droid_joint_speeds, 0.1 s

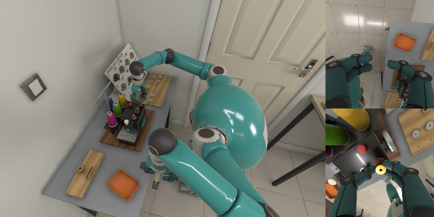R joints 116 41 -62 92 94 -103 -168, 501 -18 191, 0 0 -100, -42 -91 0, 15, tips 0 -16 145, 12 16 146, -12 16 146. L joints 104 145 -47 130 -47 103 27, 233 412 313, 1 0 -100, 100 8 1, 30, tips 0 24 129, 12 -23 131, -12 -23 131. Torso joints 369. Base. Camera 179 618 918, 17 -64 -75, -95 -30 4

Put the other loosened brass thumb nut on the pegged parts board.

[0.01, 0.01, 0.00, -0.01, 0.01, -0.01, -0.01, 1.00, 0.000, 0.000, 0.000, 0.000, 0.000, 0.000, 0.000, 0.000, 0.000, 0.00, 0.00, 0.00, 0.00, 0.00, 0.00, 0.00, 0.77, 0.000, 0.000, 0.000, 0.000, 0.000, 0.000, 0.000, 0.000, 0.000, 0.000, 0.000, 0.000, 0.00]
